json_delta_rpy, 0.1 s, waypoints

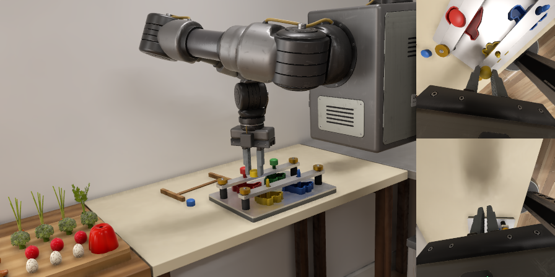R 456 -225 992, 0 0 -100, -97 -26 0, 7. L 376 145 957, 1 0 -100, -88 -47 -1, 25. Base. Camera -558 850 1347, 83 -50 -24, -53 -84 -8

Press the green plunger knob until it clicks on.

{"right": {"position": {"x": 0.9, "y": 1.2, "z": 0.5}, "rotation": {"roll": -0.3, "pitch": 0.2, "yaw": 0.0}, "grip": 0.08}, "left": {"position": {"x": -7.9, "y": -31.3, "z": -1.1}, "rotation": {"roll": -0.2, "pitch": 0.0, "yaw": 0.9}, "grip": 0.18}}
